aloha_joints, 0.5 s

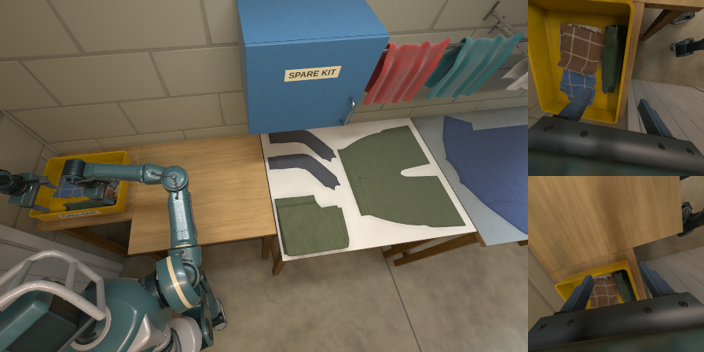R joints 105 19 -85 84 -85 101 1, 500 -63 214, 12 -5 -99, -89 44 -13, 82. L joints 100 26 -78 67 89 -102 -74, 580 157 219, 11 -5 -99, -89 44 -12, 82. Torso joints 323. Base. Camera -136 -386 1080, 42 -25 -87, -47 -88 2
[1.737, 0.445, -1.355, 1.170, 1.558, -1.778, -1.293, 0.74, 1.828, 0.339, -1.475, 1.461, -1.478, 1.768, 0.014, 0.74, 0.323, 0.000, 0.000, 0.000]

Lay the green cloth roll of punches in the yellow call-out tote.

[1.797, 0.495, -1.379, 1.457, 1.669, -1.792, -1.037, 0.94, 1.864, 0.619, -1.449, 1.821, -1.387, 1.791, 0.112, 0.93, 0.323, 0.000, 0.000, -0.001]
